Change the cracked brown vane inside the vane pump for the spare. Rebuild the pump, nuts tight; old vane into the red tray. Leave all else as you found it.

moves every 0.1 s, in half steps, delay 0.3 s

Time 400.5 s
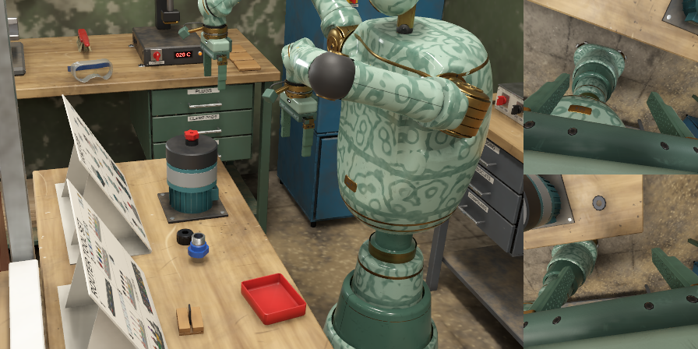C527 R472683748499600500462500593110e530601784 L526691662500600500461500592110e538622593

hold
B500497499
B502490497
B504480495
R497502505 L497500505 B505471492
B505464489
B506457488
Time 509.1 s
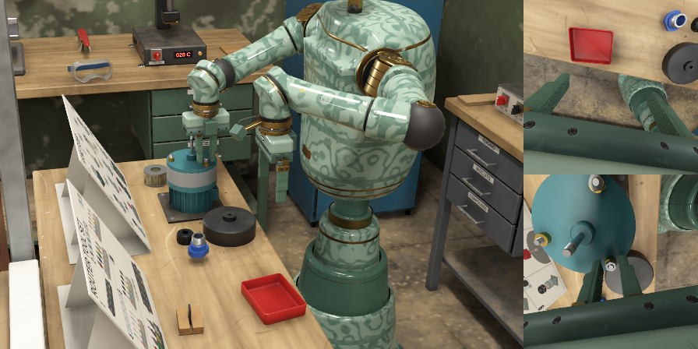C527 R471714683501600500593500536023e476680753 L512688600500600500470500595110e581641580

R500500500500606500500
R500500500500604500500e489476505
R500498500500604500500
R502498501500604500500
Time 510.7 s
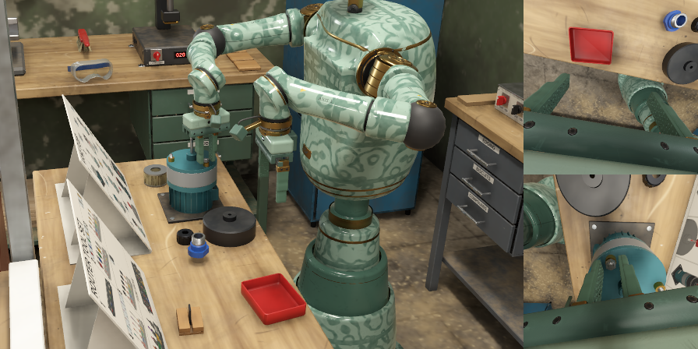C527 R471713683500600500410500456023e468657755 L512688600500600500470500595110e581641580

R502500499500604500500
R502498499499604498500
R500498500500604500500
R501498502500606500500
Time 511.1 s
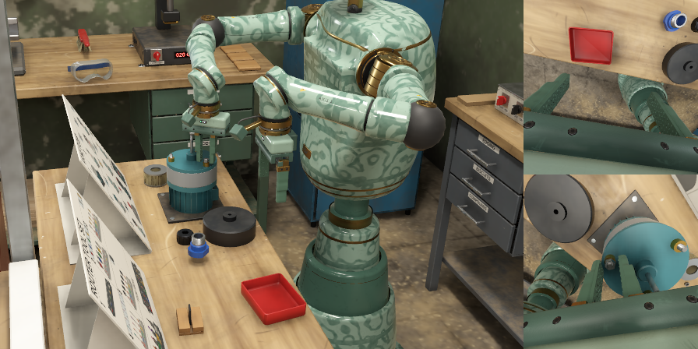C527 R471713683500600500406500534023e468650755 L512688600500600500470500595110e581641580

R501498502500606500500
R500500500500606500500
R500500500500598500500
R501498502500560500500
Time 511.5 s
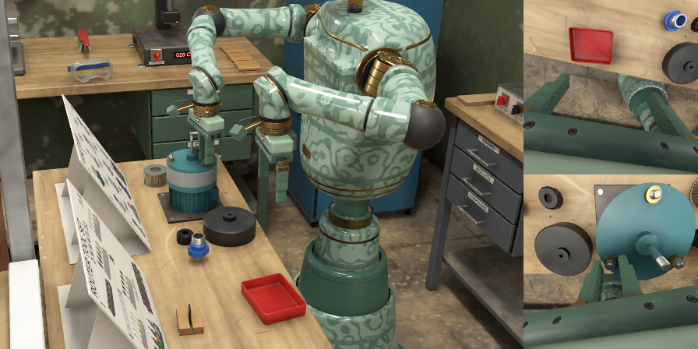C527 R471713683500600500460500591023e468643753 L512688600500600500470500595110e581641580

hold
hold
R500500500500500500500
hold
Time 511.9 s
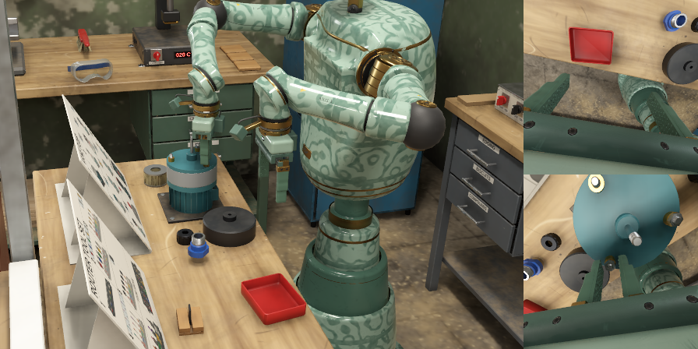C527 R471713683500600500516500599023e469637752 L512688600500600500470500595110e581641580

R502498499500500500477
hold
hold
hold
R501500502500492500500
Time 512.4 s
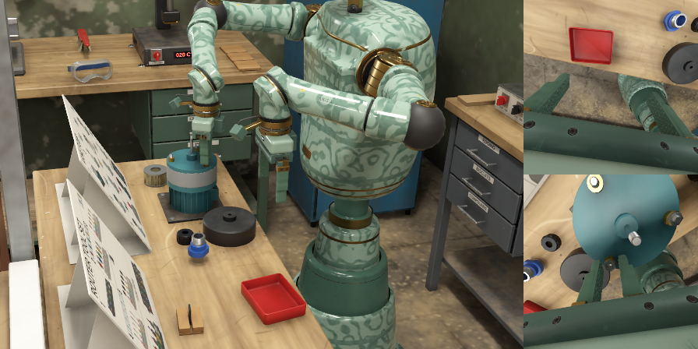C527 R471713683500600500516500599015e469636752 L512688600500600500470500595110e581641580

R501500502500454500500
R501500502500416500500
R501500502499400498500
R501500502499394498500
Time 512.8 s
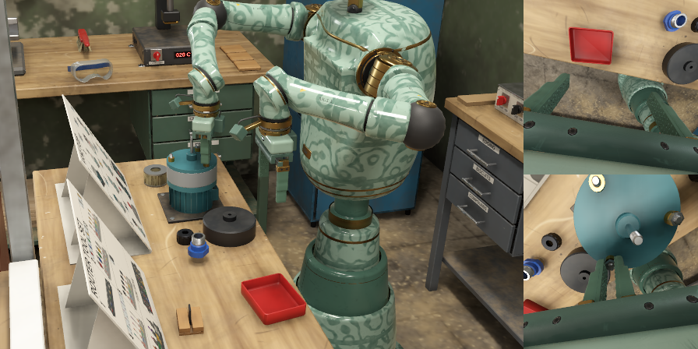C527 R471713683500600500513500599012e469637752 L512688600500600500470500595110e581641580

R501500502500394500500e497540509
R501500502500396500500
R501500502500396500500
R501500502500396500500
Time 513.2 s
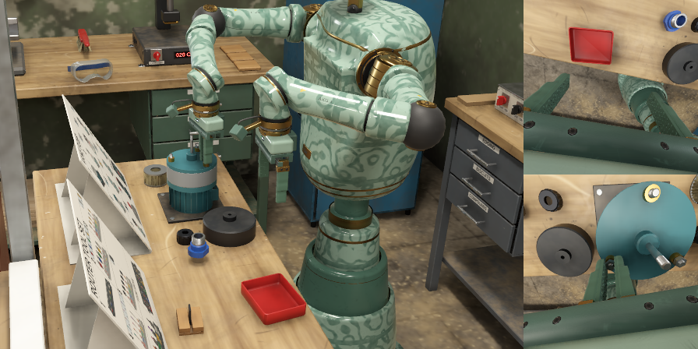C527 R471713683501600500445500583012e468643753 L512688600500600500470500595110e581641580

R501500502500394500500
R501500502498396501500
R501500502498396501500
R501500502500396500500
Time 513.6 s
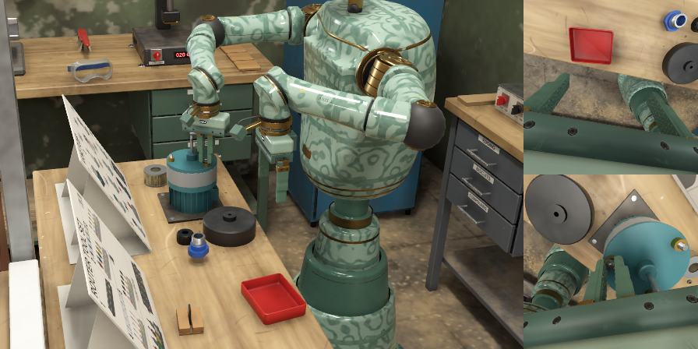C527 R471713683500600500402500518012e468651754 L512688600500600500470500595110e581641580

R501500502500394500500
R501500502500396500500e506536498
R501500502500396500500
R501500502500394500500
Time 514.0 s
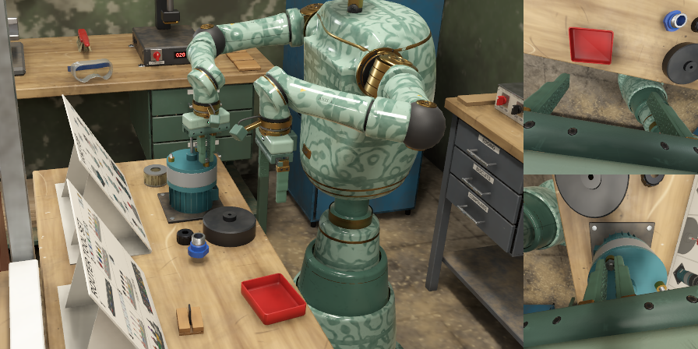C527 R471713683500600500419500442012e468657755 L512688600500600500470500595110e581641580

R501500502498396501500
R501500502498398501500
R500500500500396500500
R502500499500396500500e511532495
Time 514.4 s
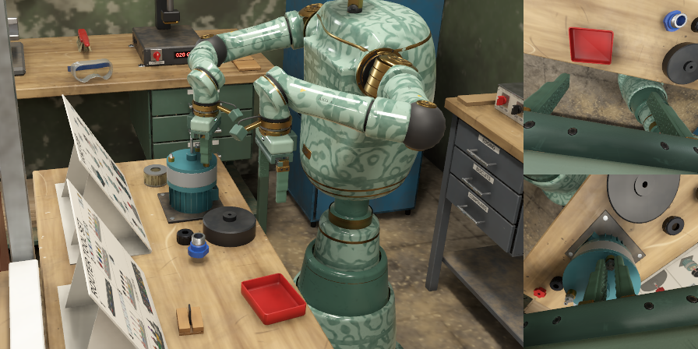C527 R471713683500600500487500401012e470664755 L512688600500600500470500595110e581641580

R502500499498394501500
R502500499498394501500
R502500499498396501500
R502500499500396500500e515532493
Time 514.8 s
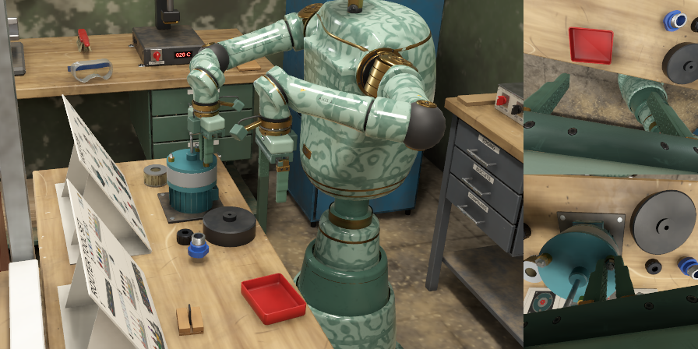C527 R471713683501600500561500421012e472670754 L512688600500600500470500595110e581641580

R502500499500394500500
R502500499498402501500
R502500499498440501500
R502500499500480500500
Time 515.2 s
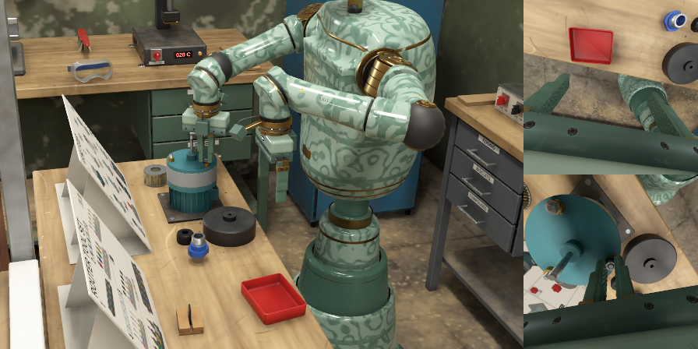C527 R471713683500600500599500490012e474676753 L512688600500600500470500595110e581641580

hold
hold
R502500499500500500511
hold
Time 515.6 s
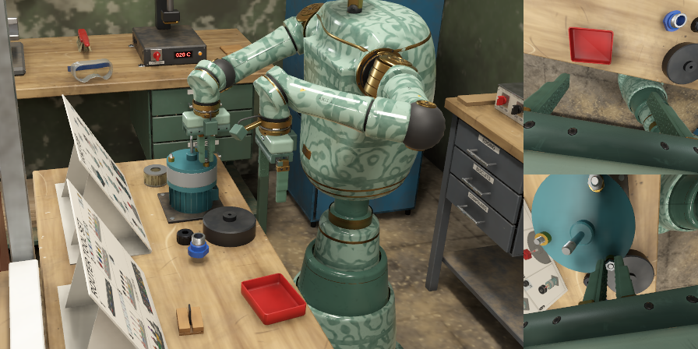C527 R471713683500600500593500536012e476679752 L512688600500600500470500595110e581641580

hold
hold
R501500502500508500500
R501500502500546500500
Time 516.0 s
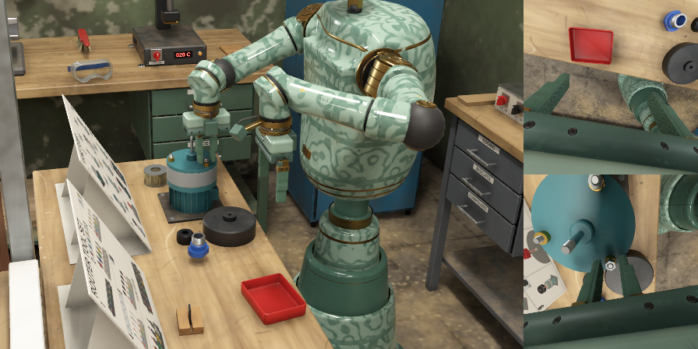C527 R471713683500600500593500536023e476680752 L512688600500600500470500595110e581641580

R500498500500584500500e492482507
R500498500500600500500
R500498500500606500500
R501500502500606500500
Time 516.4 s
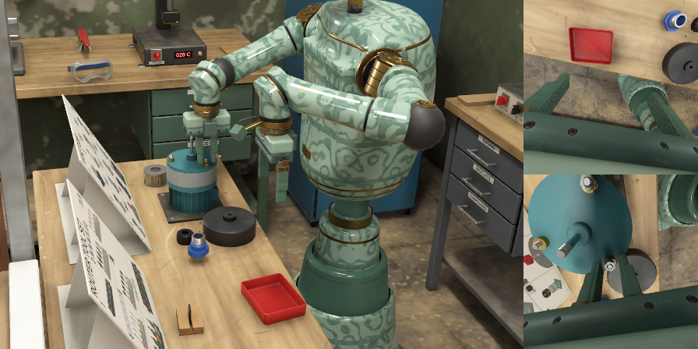C527 R471714683500600500598500522023e475678752 L512688600500600500470500595110e581641580

R501500502500604500500
R500498500499604498500e491478505
R500498500499604498500
R502498501500604500500
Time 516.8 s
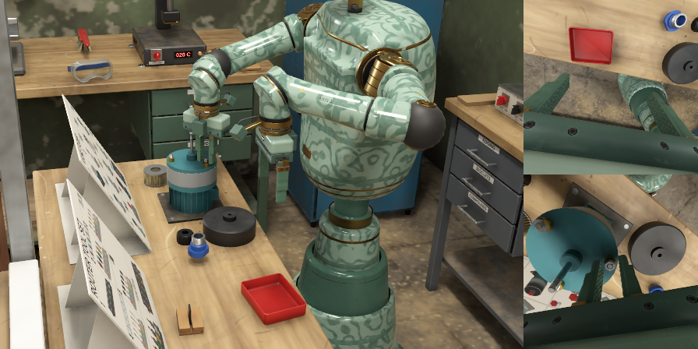C527 R471714683500600500584500445023e472672754 L512688600500600500470500595110e581641580

R501498502501602502500
R500498500500604500500
R500498500500604500500e494476502
R501500502500606500500
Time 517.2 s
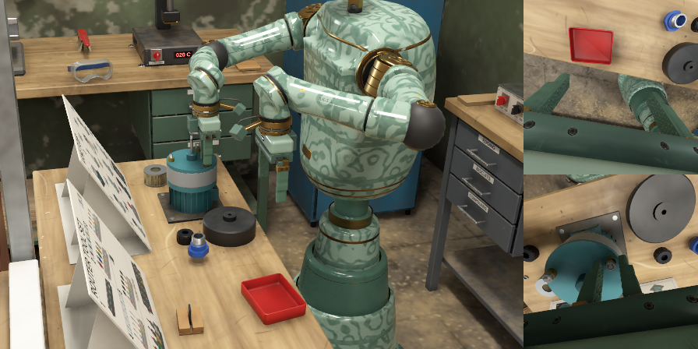C527 R471713683500600500519500402023e470666755 L512688600500600500470500595110e581641580

R501500502499606498500
R500498500499606498500
R502498499502604499500
R502498499502602499500
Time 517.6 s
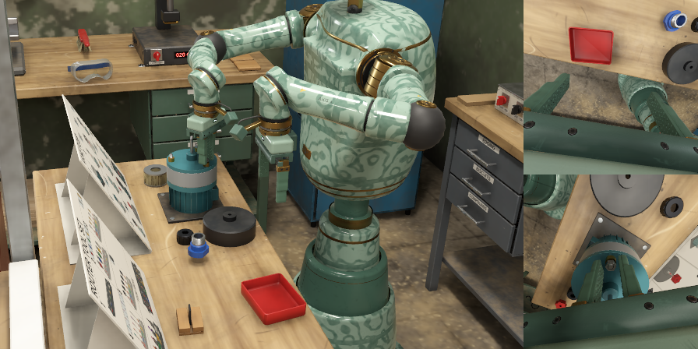C527 R471713683500600500443500418023e469660755 L512688600500600500470500595110e581641580

R500498500500604500500
R501500502500606500500e499476498
R501500502500606500500
R500498500500604500500
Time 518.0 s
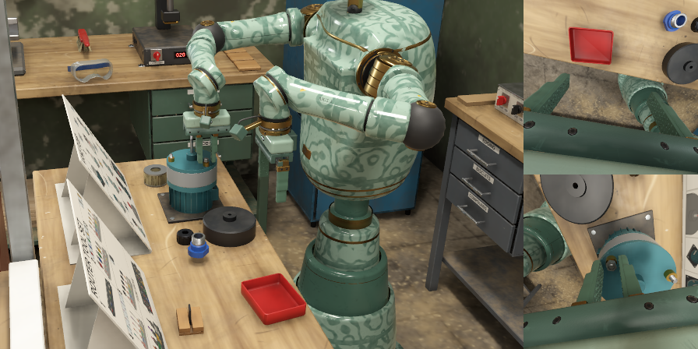C527 R471713683500600500401500484023e468653754 L512688600500600500470500595110e581641580

R500498500500604500500
R502498501500604500500
R502498501500606500500
R500500500500604500500
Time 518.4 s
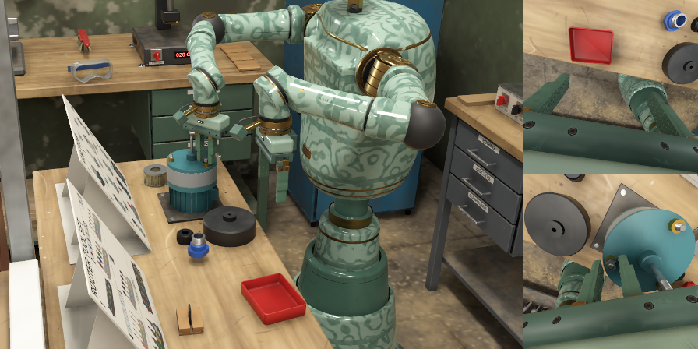C527 R471713683500600500421500561023e468647754 L512688600500600500470500595110e581641580

R500500500500596500500
R501498502500560500500
R501498502500522500500
hold
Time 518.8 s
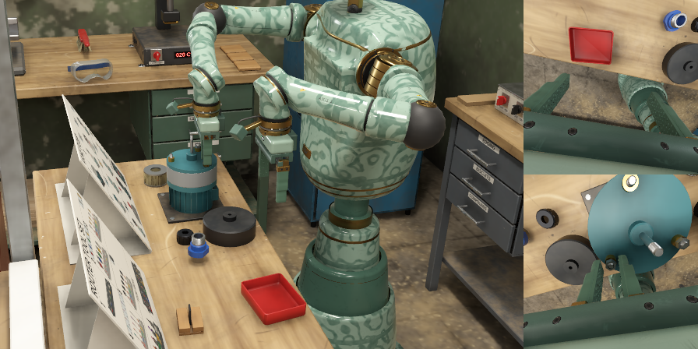C527 R471713683500600500489500599023e469639752 L512688600500600500470500595110e581641580

hold
R502498499500498500477
hold
hold
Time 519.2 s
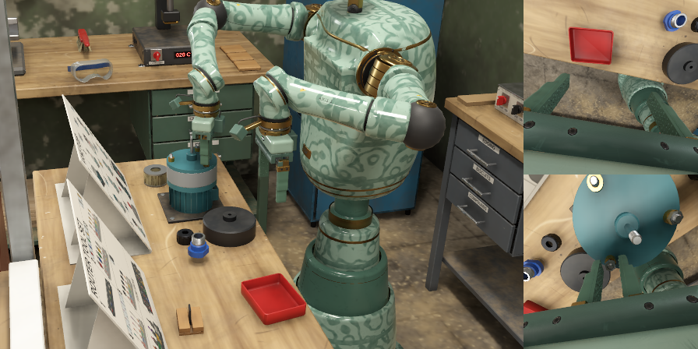C527 R471713683500600500516500599023e469637751 L512688600500600500470500595110e581641580

hold
R500500500500492500500
R500500500500456500500
R502500499500416500500
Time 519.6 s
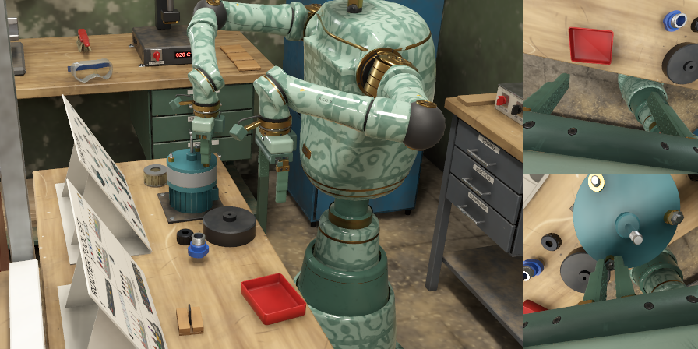C527 R471713683500600500516500599012e469637751 L512688600500600500470500595110e581641580

R502498499499398498500
R502498499499394498500
R502498499498396501500
R502498499498396501500
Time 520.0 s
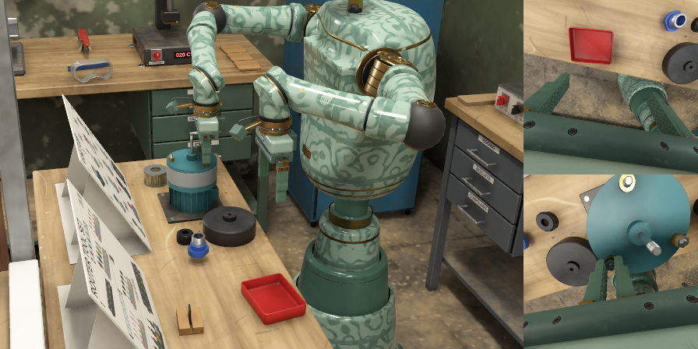C527 R471713683500600500472500596012e469640752 L512688600500600500470500595110e581641580

R502498499499396498500
R502498499499396498500
R502498499500396500500
R502498499498394501500e501538504
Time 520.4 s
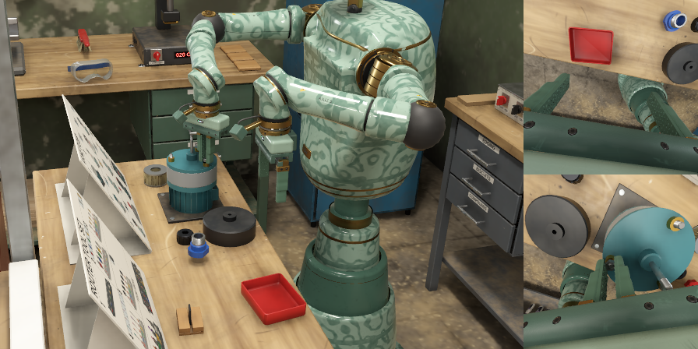C527 R471713683500600500411500546012e468647754 L512688600500600500470500595110e581641580

R502498499498396501500
R502498499500396500500
R502498499500394500500
R502498499498396501500
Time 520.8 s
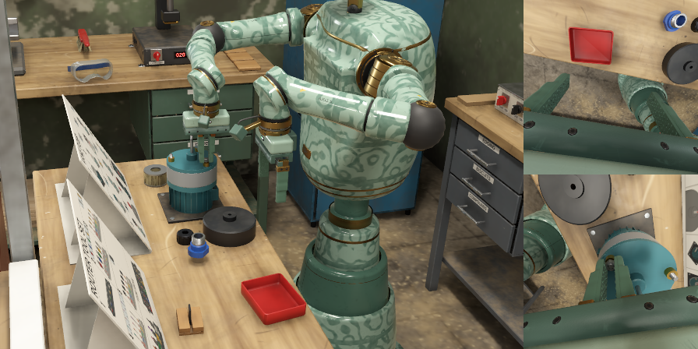C527 R471713683500600500405500469012e468654755 L512688600500600500470500595110e581641580

R502498499498396501500
R502498499499394498500
R502498499500394500500e510534497
R502498499498396501500
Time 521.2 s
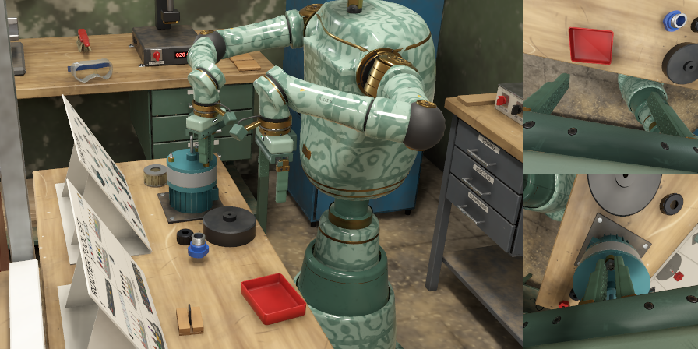C527 R471713683500600500457500410012e469660755 L512688600500600500470500595110e581641580

R502498499498396501500
R502498499500394500500
R502498499500396500500
R502498499498396501500e513534494
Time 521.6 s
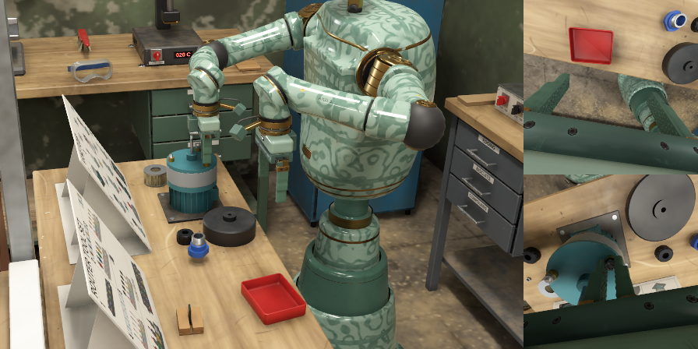C527 R471713683500600500536500407012e471667755 L512688600500600500470500595110e581641580

R502498499498396501500
R502498499498396501500
R502498499500396500500e514530492
R502498499500404500500
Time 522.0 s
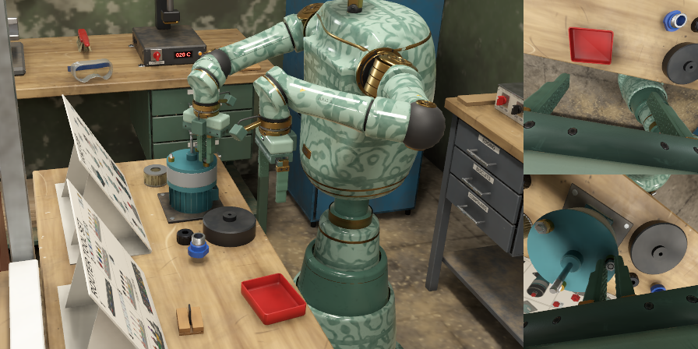C527 R471713683500600500592500461012e473673753 L512688600500600500470500595110e581641580

R502498499499440498500
hold
hold
R502498499498500501500
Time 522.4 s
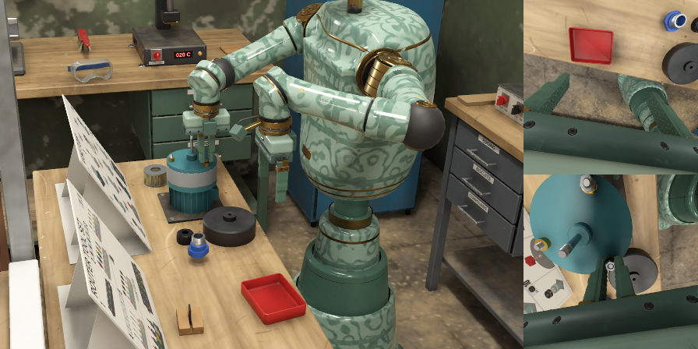C527 R471713683500600500595500532012e476679752 L512688600500600500470500595110e581641580

hold
hold
R502498499500500500511
hold
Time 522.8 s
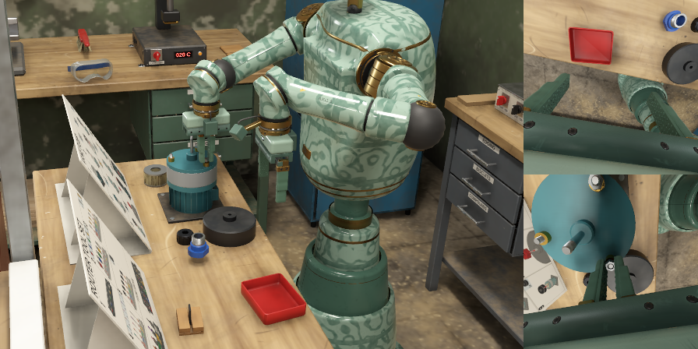C527 R471713683500600500593500536012e476680752 L512688600500600500470500595110e581641580

hold
hold
R501500502500508500500
R501500502500546500500
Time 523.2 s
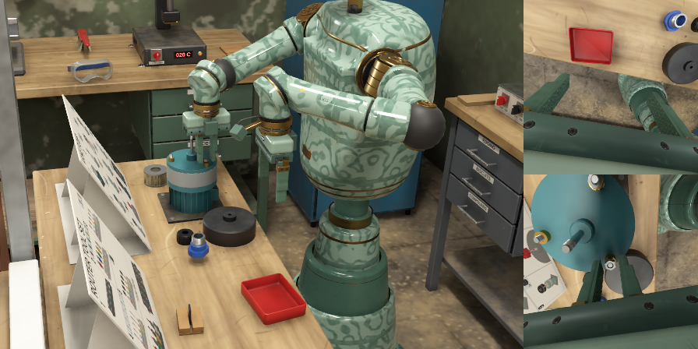C527 R471713683500600500593500536023e476680752 L512688600500600500470500595110e581641580

R501498502500584500500
R500498500500602500500e488474508
R500498500500606500500
R500498500500604500500
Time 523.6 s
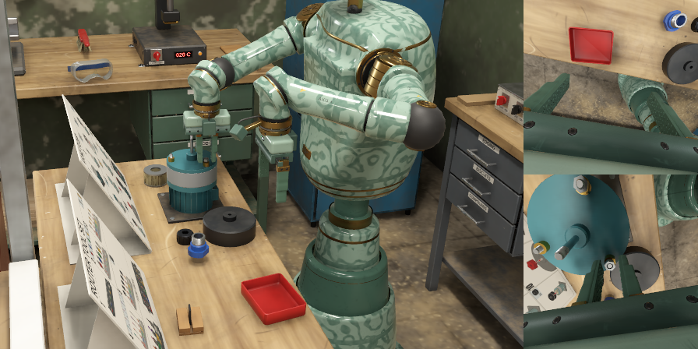C527 R471713683500600500599500513023e475678752 L512688600500600500470500595110e581641580

R501500502500604500500
R501500502499606498500e491478505
R500498500499606498500
R500498500500606500500
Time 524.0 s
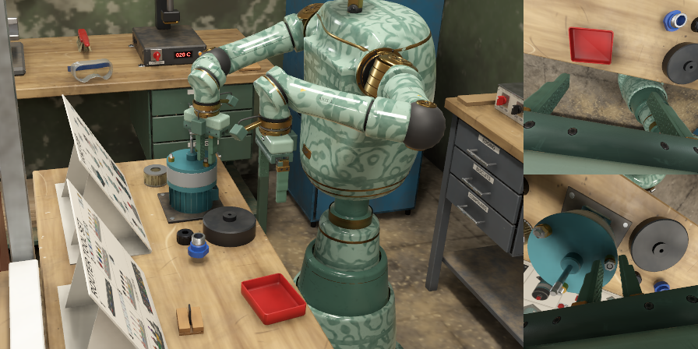C527 R471713683500600500578500438023e472672754 L512688600500600500470500595110e581641580

R501498502500604500500
R501498502500602500500
R500498500500604500500
R500500500500604500500e496476499
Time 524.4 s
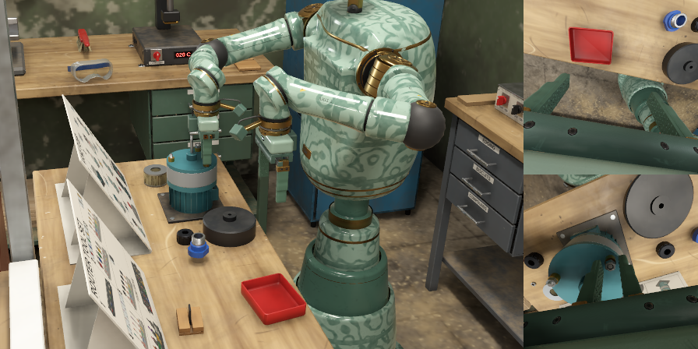C527 R471713683500600500509500400023e470666755 L512688600500600500470500595110e581641580

R501500502501604498500
R502498501501604498500
R500498500500604500500
R500498500500604500500
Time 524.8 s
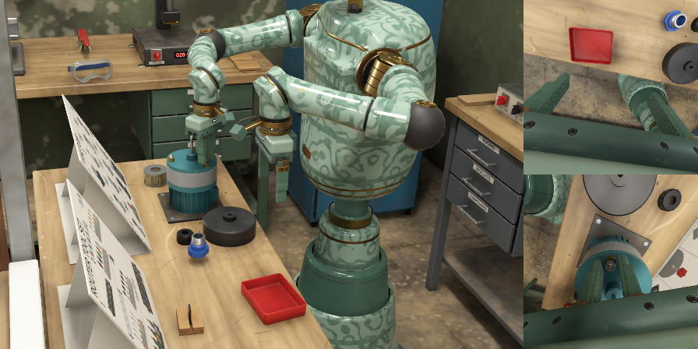C527 R471713683500600500434500425023e469659755 L512688600500600500470500595110e581641580

R501498502500604500500
R502498501500606500500e499476496
R502498499500604500500
R500500500500604500500
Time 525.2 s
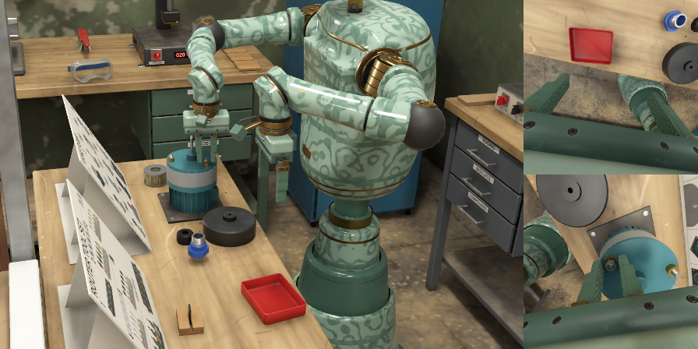C527 R471713683500600500400500495023e468653755 L512688600500600500470500595110e581641580

R500500500500606500500
R501498502500604500500
R501498502500604500500
R500498500500604500500
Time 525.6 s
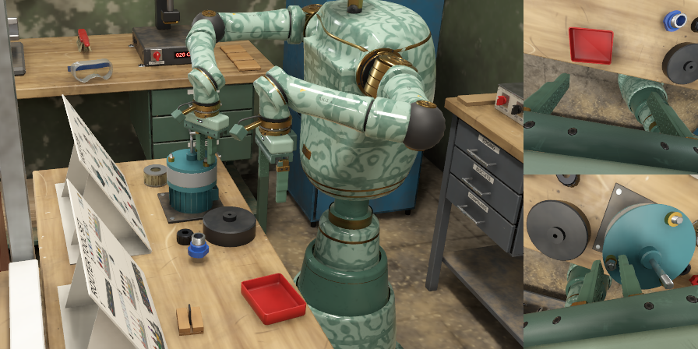C527 R471713683500600500427500568023e468646754 L512688600500600500470500595110e581641580

R500498500500598500500
R501500502500560500500
R502500501499520498500
hold
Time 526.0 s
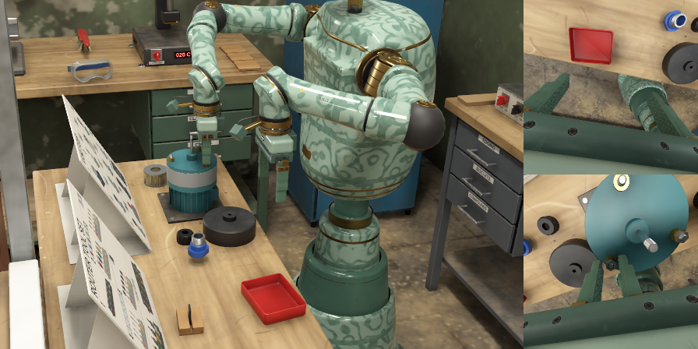C527 R471713683500600500498500600023e469639752 L512688600500600500470500595110e581641580

hold
R500498500500498500477
hold
hold
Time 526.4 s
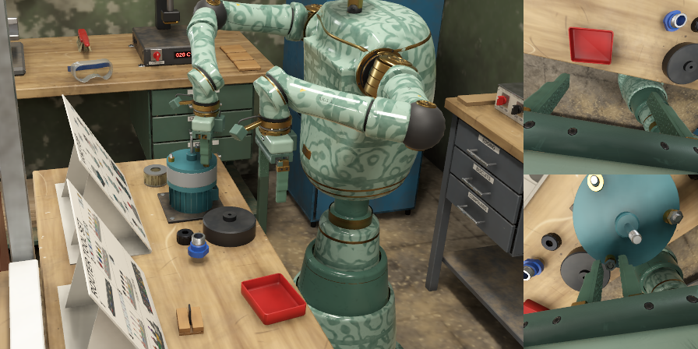C527 R471713683501600500516500599023e469637752 L512688600500600500470500595110e581641580

hold
R500500500500494500500
R500500500500456500500
R500500500500416500500
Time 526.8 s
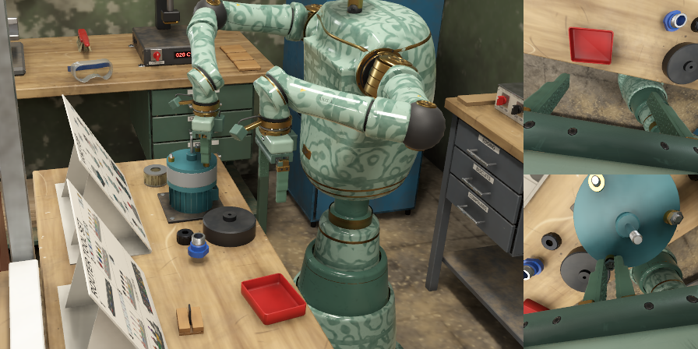C527 R471713683501600500515500599012e469637752 L512688600500600500470500595110e581641580

R502500499498400501500
R502500499498398501500
R502500499500398500500
R502500499500398500500
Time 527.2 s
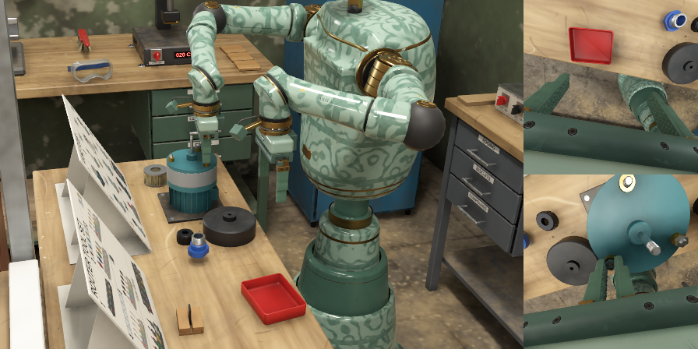C527 R471713683500600500473500596012e469640752 L512688600500600500470500595110e581641580

R502498499499396498500
R502498499499398498500
R502498499498398501500
R502498499498396501500
